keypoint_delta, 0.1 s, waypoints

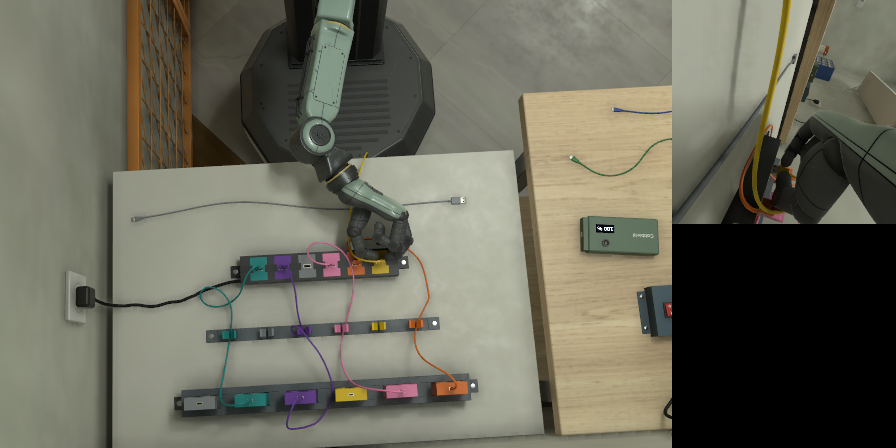R 91 1373 204, 3 36 -93, 100 -7 0, 1, tips 21 40 130, 24 68 132, 8 54 76, -14 52 67. Base. Camera 2269, 0 98 20, 100 0 0

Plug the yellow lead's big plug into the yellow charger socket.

R499501500506501500497501500t503510495i502490494m500500501r500500500 B500500500
